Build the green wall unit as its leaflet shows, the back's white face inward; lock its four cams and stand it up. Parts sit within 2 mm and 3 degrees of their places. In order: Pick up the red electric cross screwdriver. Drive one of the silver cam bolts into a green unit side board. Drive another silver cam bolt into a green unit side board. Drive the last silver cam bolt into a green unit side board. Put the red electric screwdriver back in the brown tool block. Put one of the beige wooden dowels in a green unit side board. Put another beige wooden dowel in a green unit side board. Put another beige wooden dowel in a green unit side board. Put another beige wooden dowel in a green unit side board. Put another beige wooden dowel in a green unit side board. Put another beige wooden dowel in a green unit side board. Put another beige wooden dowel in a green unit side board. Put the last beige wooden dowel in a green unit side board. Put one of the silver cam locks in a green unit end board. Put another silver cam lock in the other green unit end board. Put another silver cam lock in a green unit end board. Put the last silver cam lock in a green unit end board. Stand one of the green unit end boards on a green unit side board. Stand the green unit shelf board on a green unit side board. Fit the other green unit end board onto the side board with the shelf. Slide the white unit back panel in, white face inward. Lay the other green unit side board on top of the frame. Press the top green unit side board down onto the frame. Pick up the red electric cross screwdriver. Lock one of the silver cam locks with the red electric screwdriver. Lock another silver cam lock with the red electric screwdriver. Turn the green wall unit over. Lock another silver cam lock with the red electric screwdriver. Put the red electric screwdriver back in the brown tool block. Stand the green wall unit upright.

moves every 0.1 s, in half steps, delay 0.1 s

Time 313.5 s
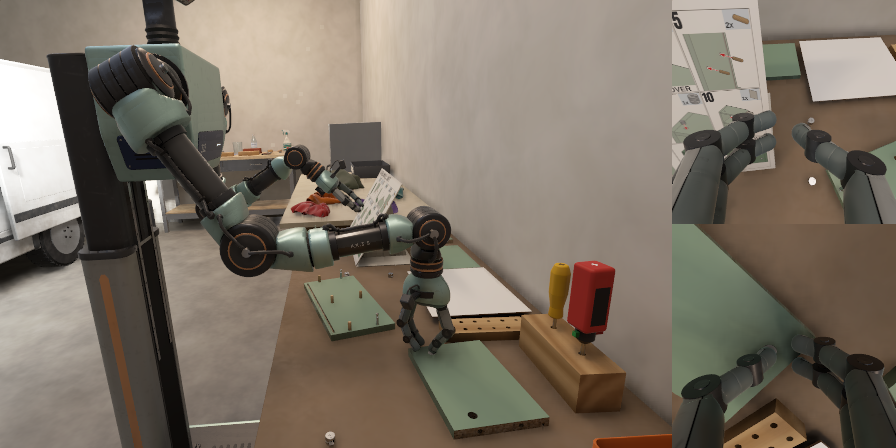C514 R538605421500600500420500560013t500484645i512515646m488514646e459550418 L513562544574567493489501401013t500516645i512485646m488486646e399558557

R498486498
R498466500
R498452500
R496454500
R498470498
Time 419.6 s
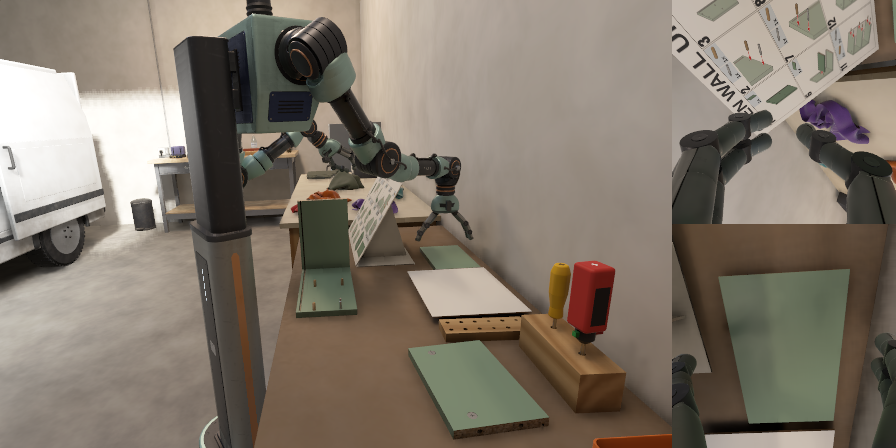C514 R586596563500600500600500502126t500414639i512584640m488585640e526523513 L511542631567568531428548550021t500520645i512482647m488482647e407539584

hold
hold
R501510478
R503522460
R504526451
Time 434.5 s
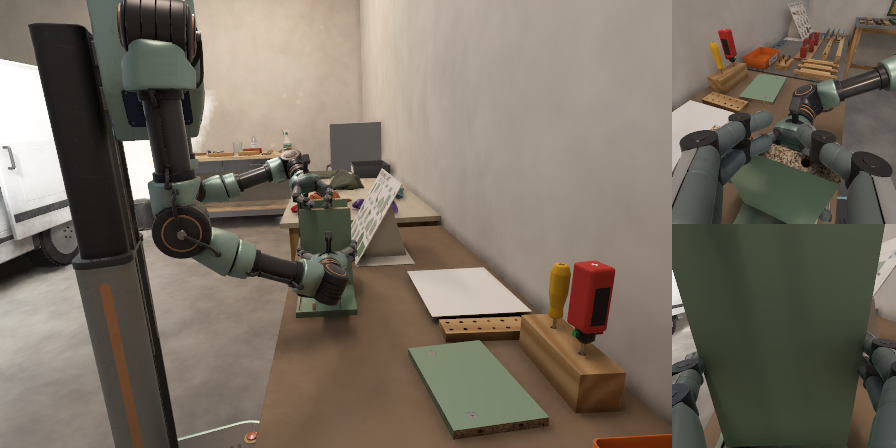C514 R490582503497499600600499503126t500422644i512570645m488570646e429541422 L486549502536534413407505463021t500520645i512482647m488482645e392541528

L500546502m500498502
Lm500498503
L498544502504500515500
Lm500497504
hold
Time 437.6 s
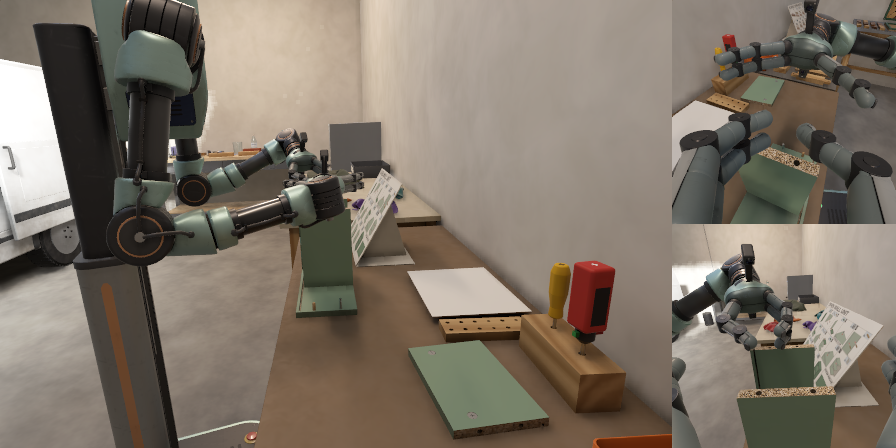C514 R490534492497501600600500503126t500407634i512591635m488591635e418539405 L483535509534537414407501463022t500520645i512482647m488481647e392541539

hold
R498500498
hold
R498500500
hold
hold
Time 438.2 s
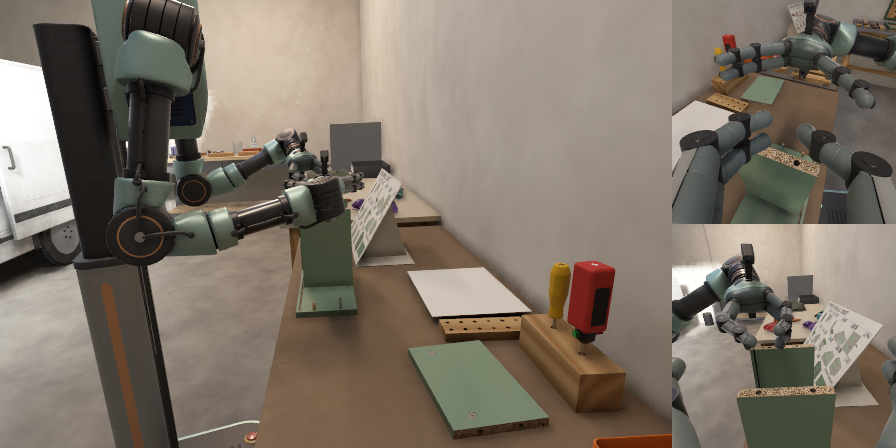C514 R490534492497501600600500503126t500407634i512591635m488591635e418539405 L483535509534537414407501463022t500520645i512482647m488481647e392541539

hold
B504504497
B512512491
B521521484
B530529479
R505502511 B537536474
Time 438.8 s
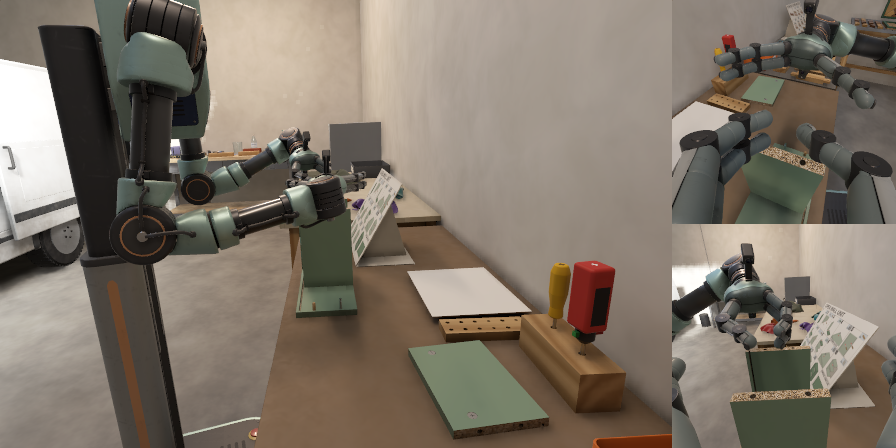C514 R493534494499501600600500501126t500407634i512591635m488591635e419539410 L486535511532538413406501466022t500520645i512482647m488481647e396541544

B542541470
B546544467
B548545466
B547545466
B545544467
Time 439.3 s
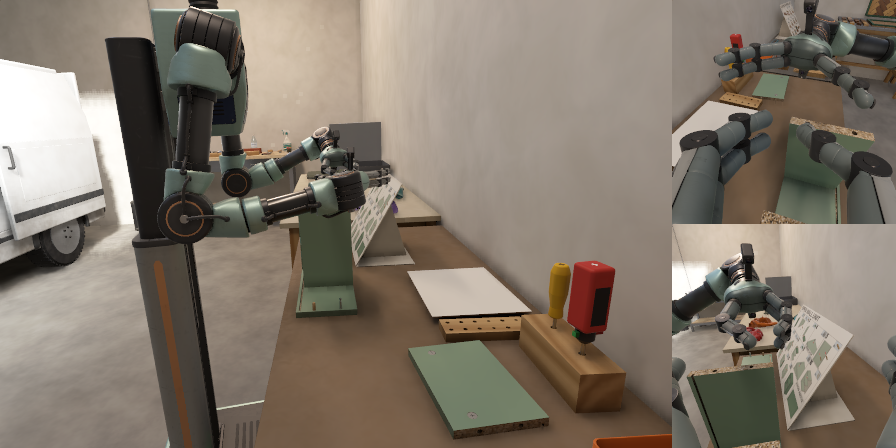C514 R511534512511501599599500489126t500407634i512591635m488591635e428539435 L506535530522537410403501476022t500520645i512482647m488481647e420541571

B542541469
B536534474
B531529478
B523522483
B514514489
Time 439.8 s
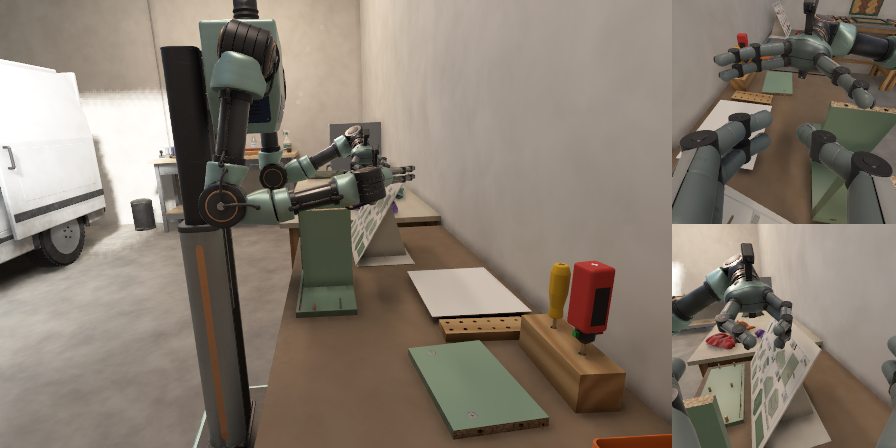C514 R529534526521502598598500479126t500407634i512591635m488591635e438539457 L526535544512537408401500487022t500520645i512482647m488481647e444541594

hold
hold
hold
L498498496
hold
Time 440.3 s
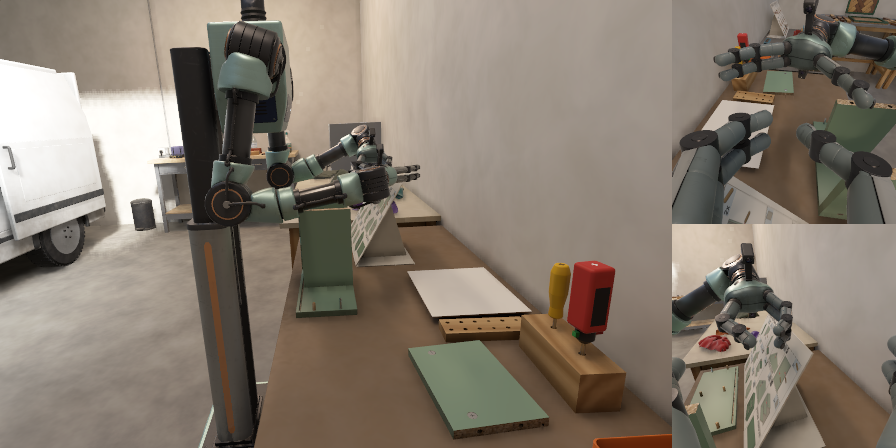C514 R531534526523501597597500477126t500407634i512591635m488591635e439539461 L529535545511537408401501489022t500520645i512482647m488481647e448541597

hold
hold
hold
hold
hold
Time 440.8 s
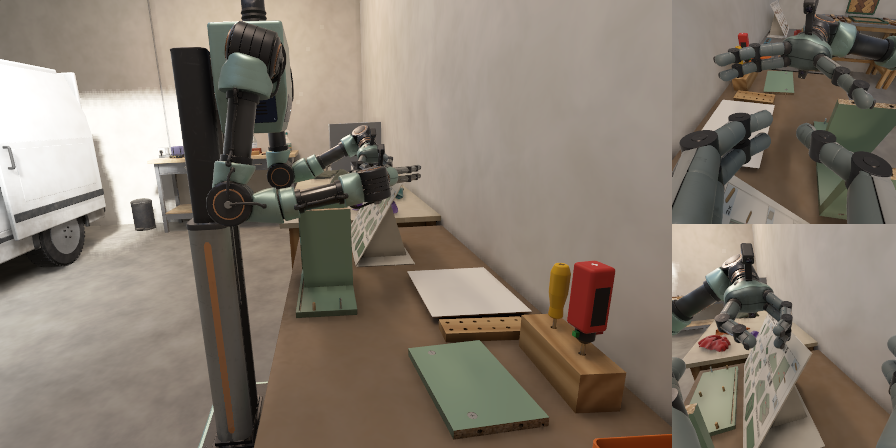C514 R532534527523501597597500477126t500407634i512591635m488591635e440539461 L530535545511537408401500489022t500520645i512482647m488481647e449541597

R500500498
R503506486499506508500
R507514469498512516500
R510520455496516524500
R511524447495518529500
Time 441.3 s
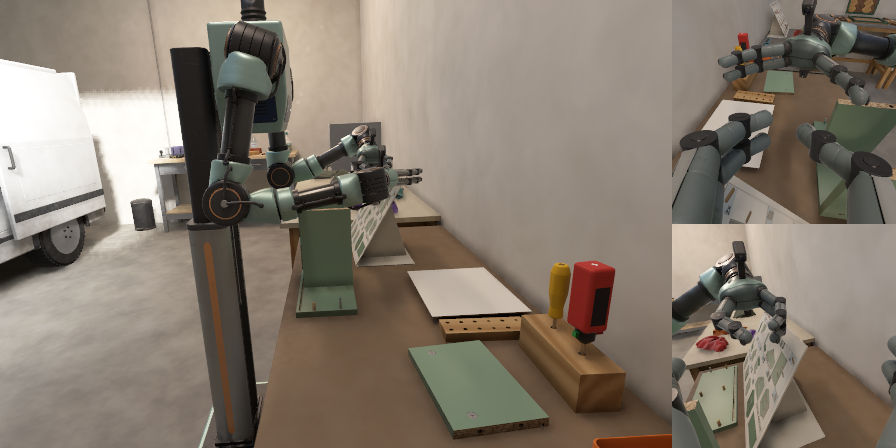C514 R533536524527504596596506473126t500407634i512591635m488591635e439538457 L530535545511537408401500489022t500520645i512482647m488481647e449541597

R512528443493520531500
R515528444495522531500
R515528444495522531500
R514528442495522531500
R514528442495522531500
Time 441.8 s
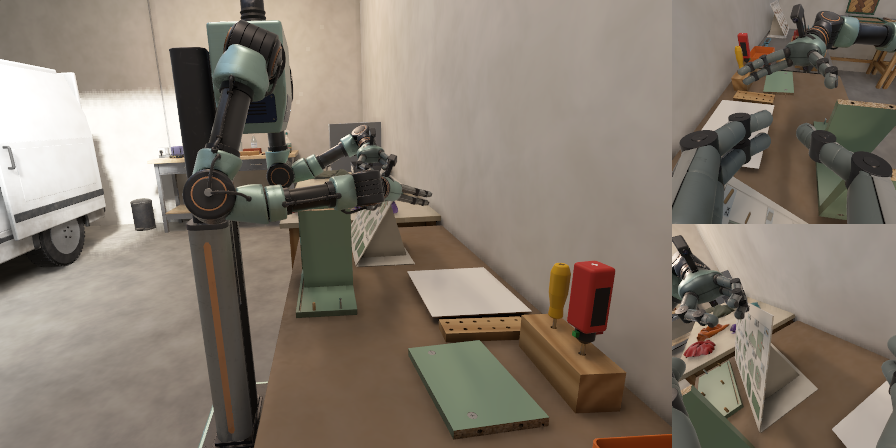C514 R537544509540517590585530456126t500407634i512591635m488591635e436531438 L529535545511537408401501489022t500520645i512482647m488481647e449541597

R514528442495522531500
R514528442495522531500
R514528440497522528500
R514528438497524528500
R512528441495522529500
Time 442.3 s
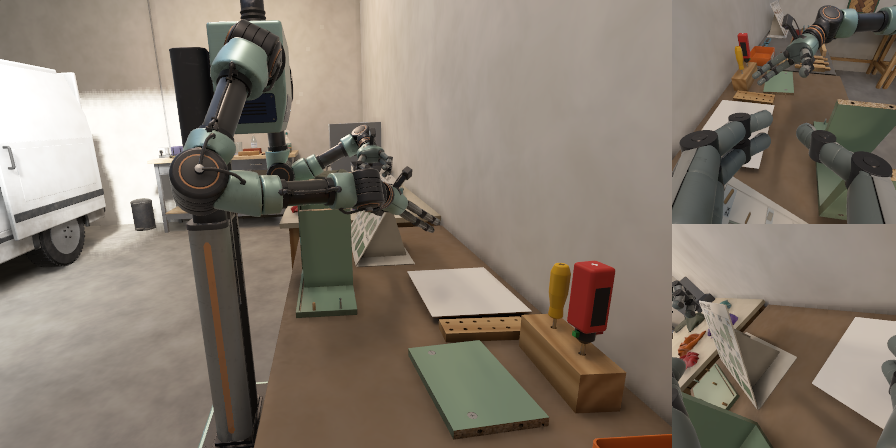C514 R542552492550534580563550440126t500407634i512591635m488591635e437521422 L529535545511537408401501489022t500520645i512482647m488481647e449541597

R514528438495522531500
R514528440497524530500
R512526441497524528500
R512526439497524528500
R512526437497524528500
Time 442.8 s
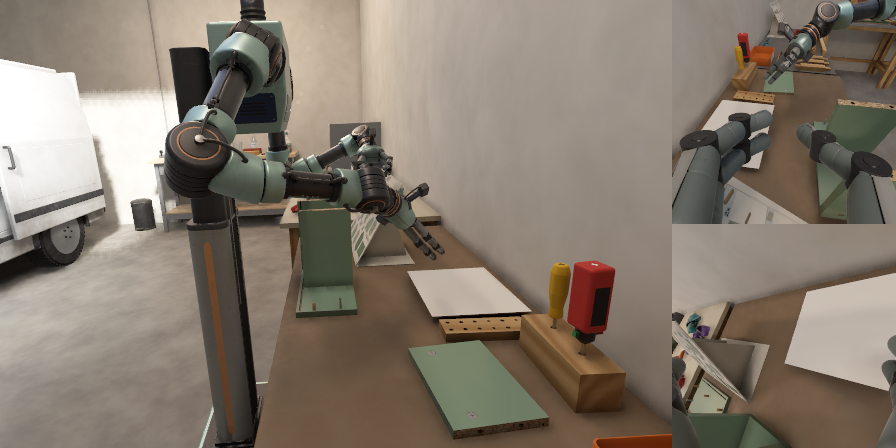C514 R546560475554550568533561428126t500407634i512591635m488591635e442510410 L530535545511537408401501489022t500520645i512482647m488481647e449541597

R512526437497524528500
R512526437497526528500
R512526437495526527500
R510524439495526527500
R510524437495526527500
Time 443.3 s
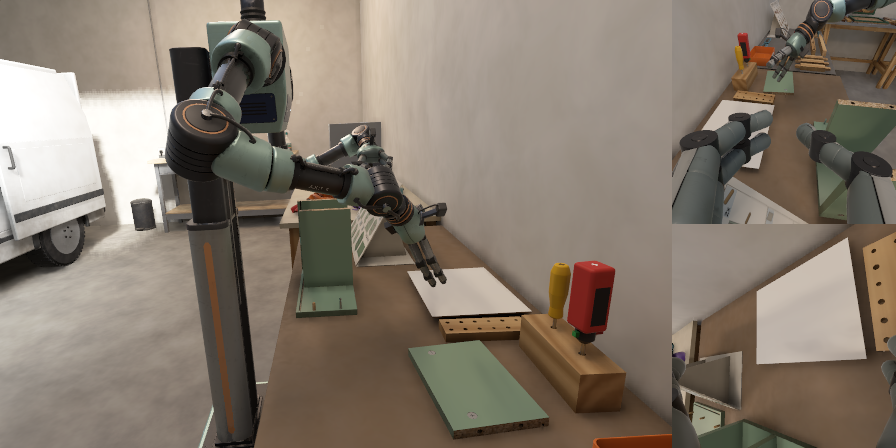C514 R549568458553566554499564423126t500407634i512591635m488591635e447503404 L530535545511538408401501489022t500520645i512482647m488481647e449541597

R508524437497526526500
R508524437495528527500
R508522439494528525500
R508520439494528525500
R506520439494528525500
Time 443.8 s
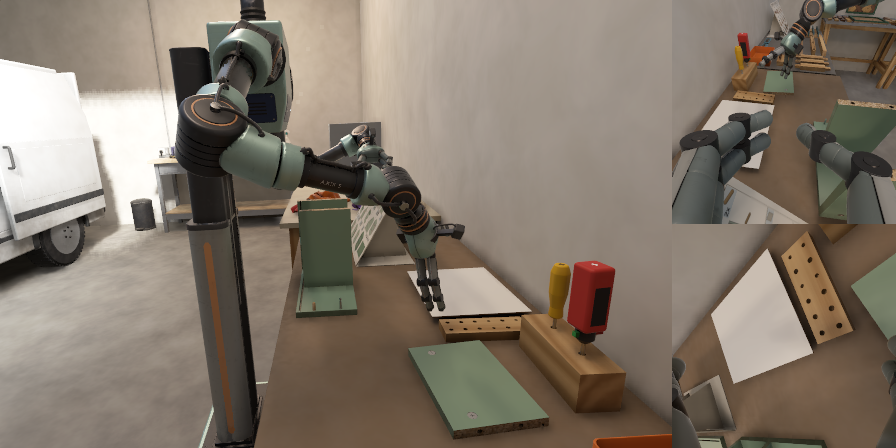C514 R552576440546579539465557425126t500407634i512591635m488591635e451502403 L529535545511538408401501489022t500520645i512482647m488481647e449541597

R506520439494528525500
R506520439494530523500
R506520441492530523500
R506520441492528523500
R504518441492528523500
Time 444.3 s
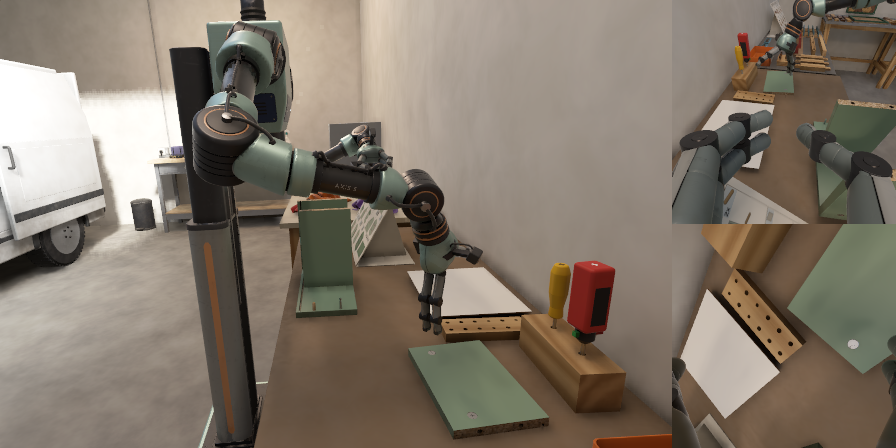C514 R553582423536590525435543437126t500407634i512591635m488591635e456506406 L529535545511538408401501489022t500520645i512482647m488481647e449541597

R504518441492530521500
R504518441492530521500
R504516441492530521500
R504516441492530521500
R502516443492530521500
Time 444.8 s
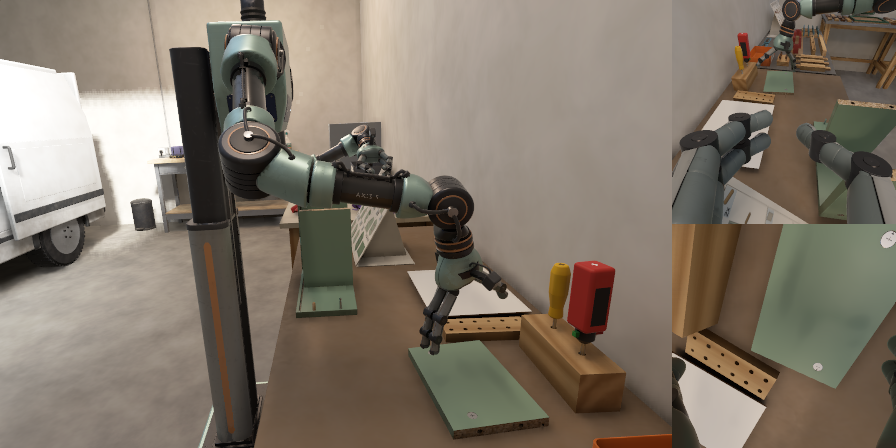C514 R554588406521597512414524456126t500407634i512591635m488591635e465513411 L529535545511538408401501489022t500520645i512482647m488481647e449541597

R502516441492532521500
R500516444492530521500
R501516450492528519500
R500522464493520513500
R498528480495512507500
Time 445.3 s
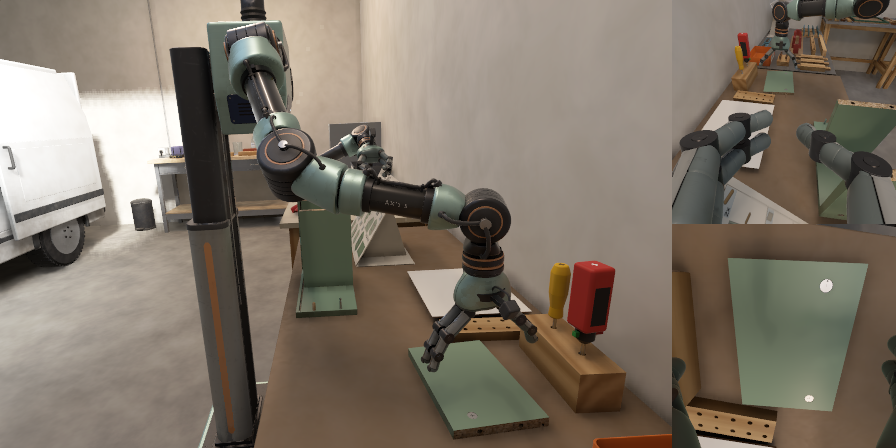C514 R555593391504600503402504481126t500407634i512591635m488591635e480515418 L529535545511538408401501489022t500520645i512482647m488481647e449541597

R497518492496506502500
hold
hold
hold
hold
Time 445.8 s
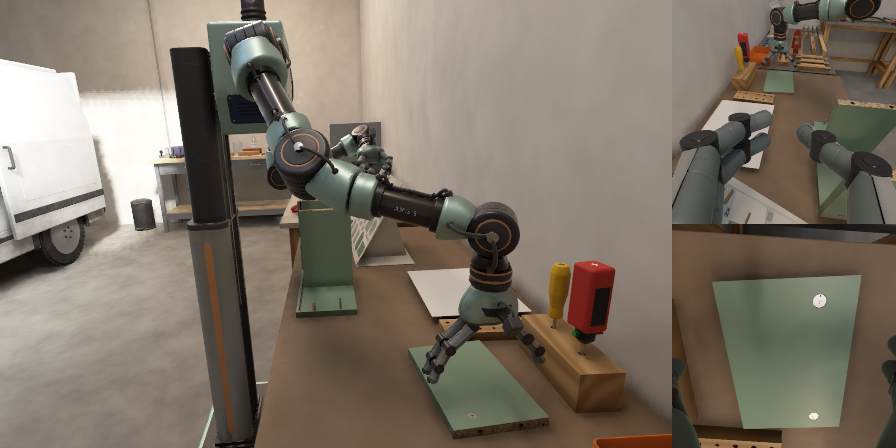C514 R555597388501600501401501487126t500407634i512591635m488591635e485516420 L529535545511538408401501489022t500520645i512482647m488481647e449541597

hold
hold
R498496504
R498494504
hold
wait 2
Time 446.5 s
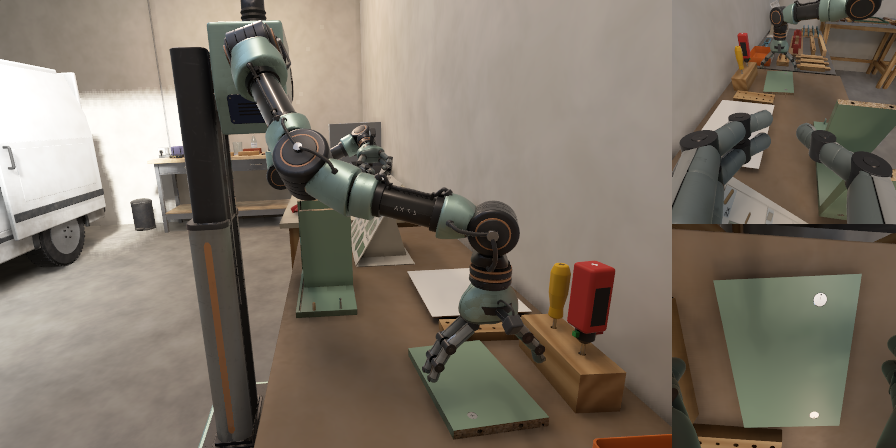C514 R555597388501600500401501487126t500407634i512591635m488591635e485516420 L529535545511538408401501489022t500520645i512482647m488481647e449541597

R492508523
R486518544500500502500
R483524552
R486520546498502500500
R493522527498502500500
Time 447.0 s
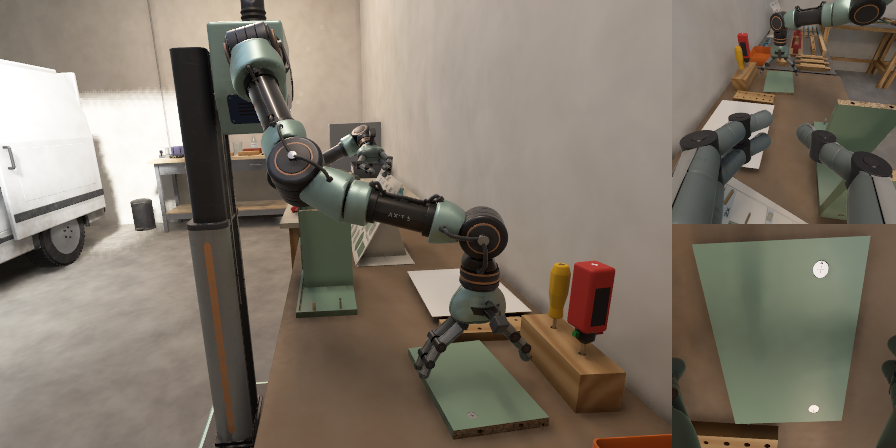C514 R553601396500600500401500487126t500407634i512591635m488591635e481519422 L529535545511537408401501489022t500520645i512482647m488481647e449541597

R497526510
R500528502500500502500
R498530502
R498526500
R496522500
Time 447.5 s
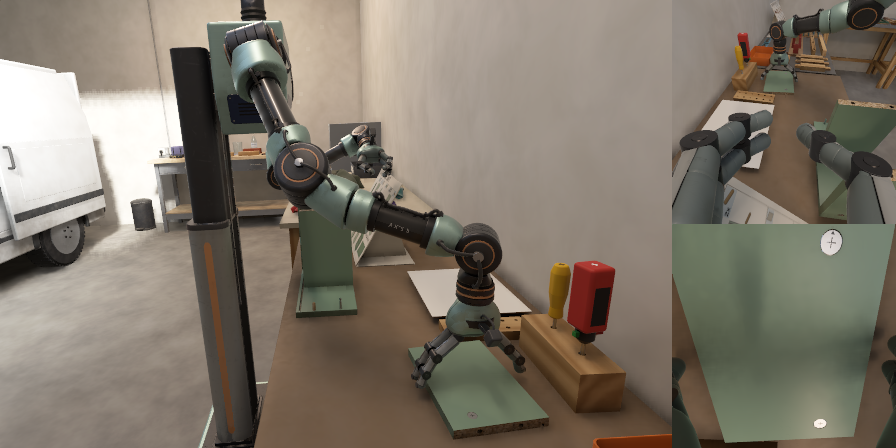C514 R552609398499600500401499487126t500407634i512591635m488591635e484522426 L530535545511538408401500489022t500520645i512482647m488481647e449541597

R498512502
hold
hold
Rt500504503i500496503m500495503
Rt500512509i500488509m500487509
hold
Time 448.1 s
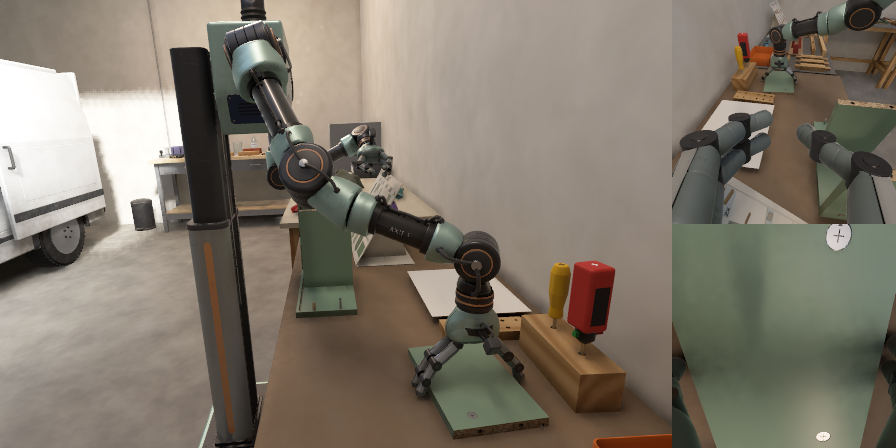C514 R552611398499600500401499487126t500409635i512590636m488590636e485522428 L529535545511538408401501489022t500520645i512482647m488481647e449541597

Rt500513508i500488508m500489507
Rt500513506i500499500m500501499
Rt500515506i500489504m500490504
Rt500527509i500478507m500479507
Rt500538510i500467510m500468510
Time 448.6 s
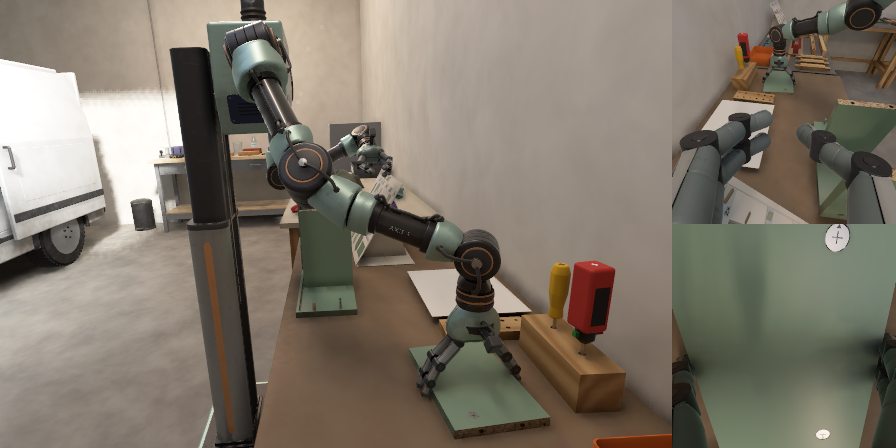C514 R553611398500600500401500487126t500417641i512583641m488583641e485522428 L529535545511537408401501489022t500520645i512482647m488481647e449541597

hold
Ri500470509
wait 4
R494498501
R494492503
R496484502500500500500
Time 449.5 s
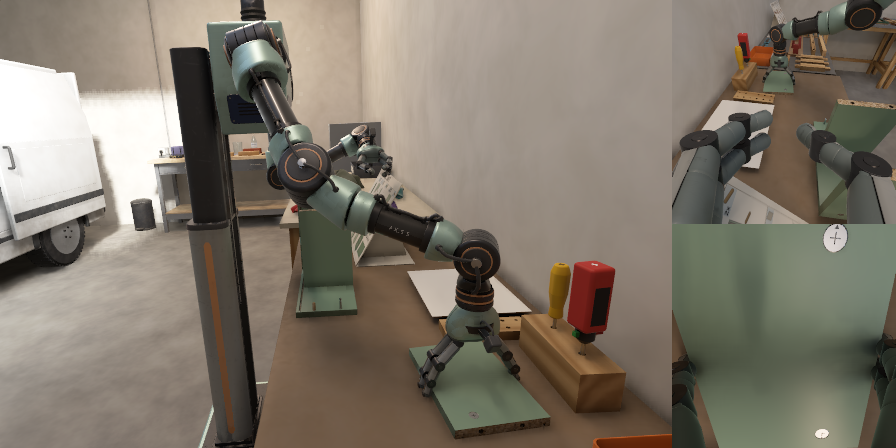C514 R552610398500600500401500487126t500418641i512581642m488581642e485522427 L529535545511537408401501489022t500520645i512482647m488481647e449541597

R498474502
R498460502
R498448502
R498438500
R498434500
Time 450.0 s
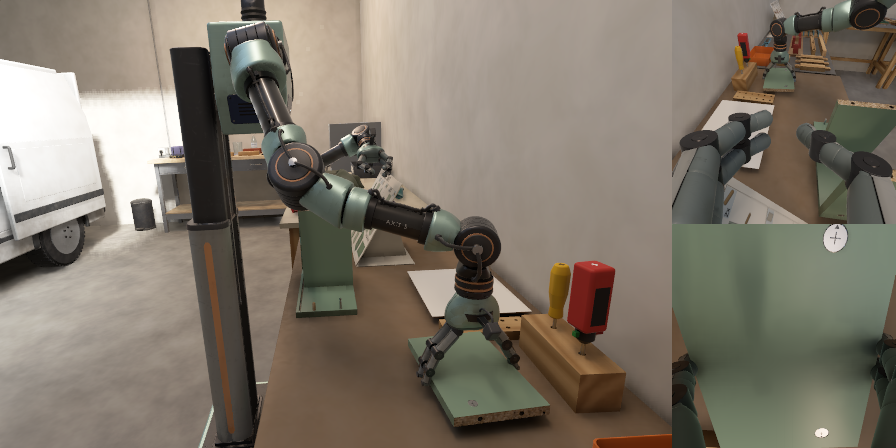C514 R552604398500600500401500488126t500418641i512581642m488581642e480521424 L529535545511538408401501489022t500520645i512482647m488481647e449541597

R498426500
R500422502
R498426502
R498434502
R496450502
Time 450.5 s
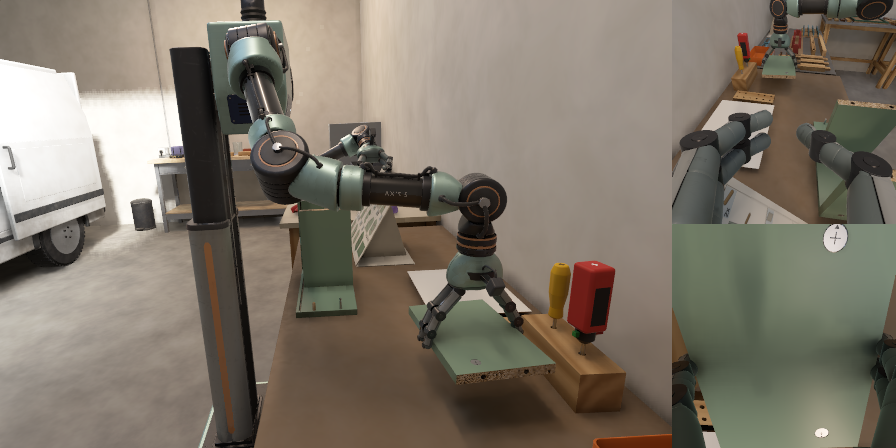C514 R552586398500600499401500488126t500418641i512581642m488581642e475515416 L529535545511538408401500489022t500520645i512482647m488481647e449541597

R498464502
R498480502
R498490502
hold
R498494502
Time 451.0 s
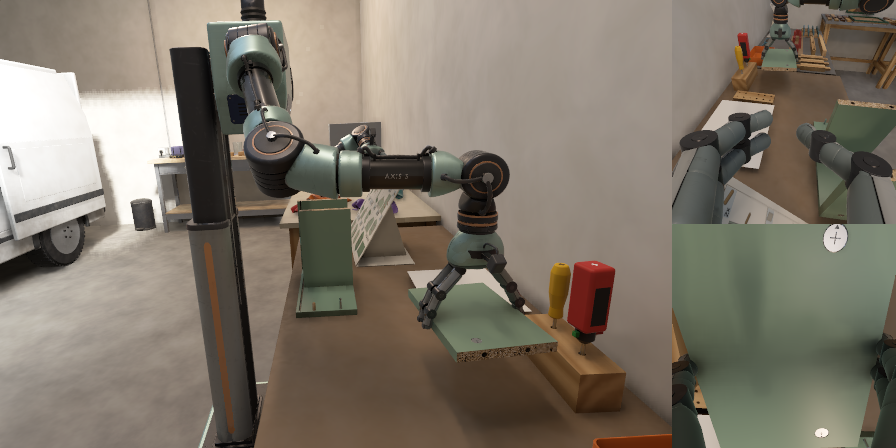C514 R552578398499600500401499487126t500418641i512581642m488581642e474512413 L530535545511538408401501489022t500520645i512482647m488481647e449541597

hold
B497496500
B491489500
B484480500
B477473500
B471465500
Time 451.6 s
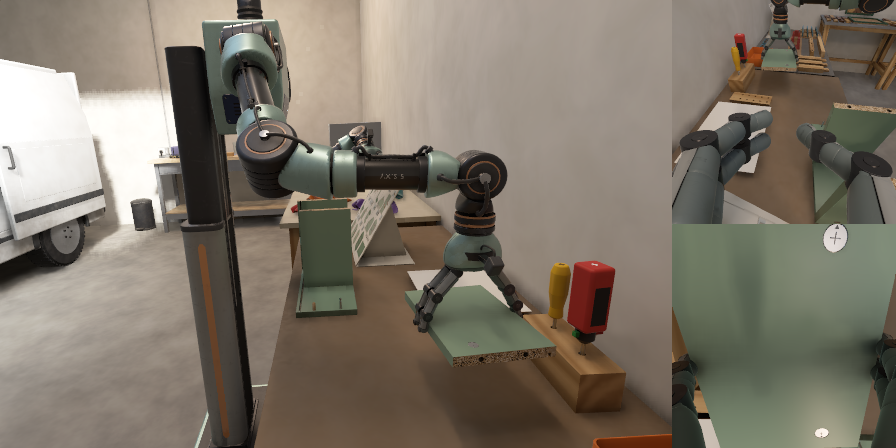C514 R549578393499600499401499487126t500418641i512581642m488581642e471512408 L526536540511537408401500489022t500520645i512482647m488481647e445541593

B466459501
B464455501
Rt500535510i500470509m500470509 B459451500
B457448500
B456447500
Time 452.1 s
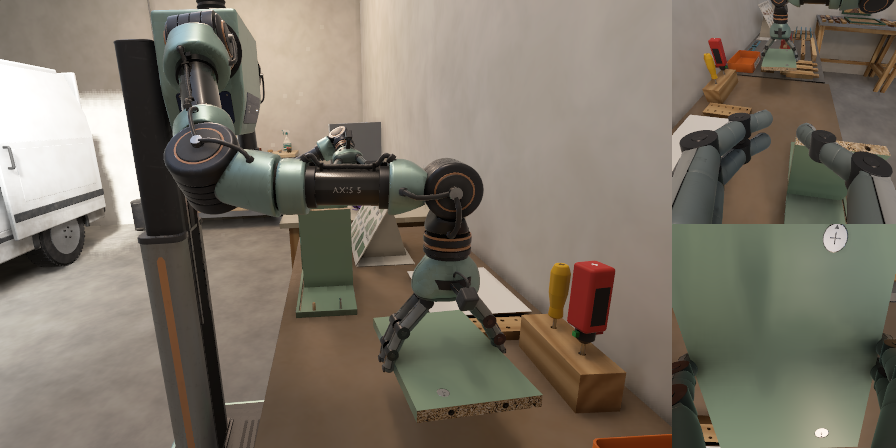C514 R531578368499600500401499487126t500418641i512581642m488581642e454512385 L508535515511537408401500489022t500520645i512482647m488481647e429541570

B457448501
B458449501
B459449500
B463454500
B467460500
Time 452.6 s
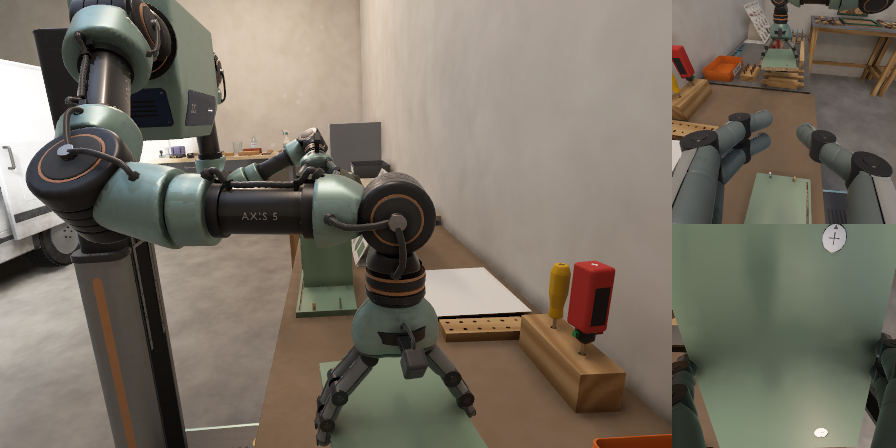C514 R510578339500600500401500487126t500417641i512580642m488580642e434512356 L487535486511538408401501488022t500520645i512482647m488481647e408541541

B470464500
B476471500
B483479501
B489486500
hold
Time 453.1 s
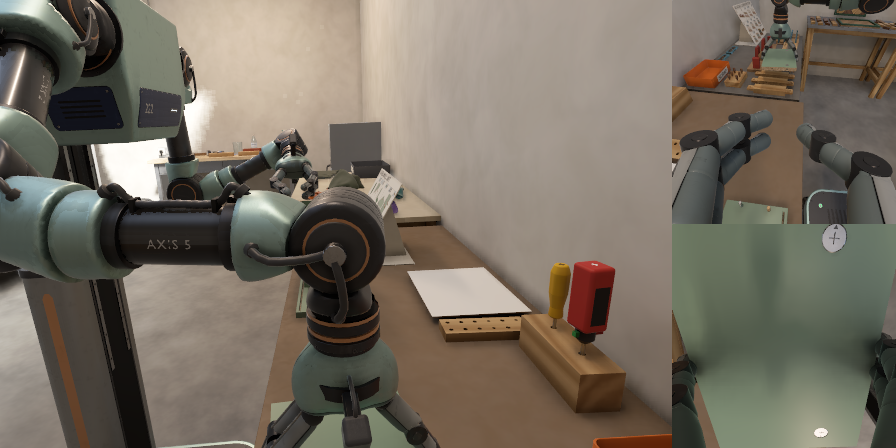C514 R498578323500600500401500487126t500417641i512580642m488580642e421512338 L474535469511538408401501488022t500520645i512482647m488481647e394541523

hold
hold
hold
hold
hold
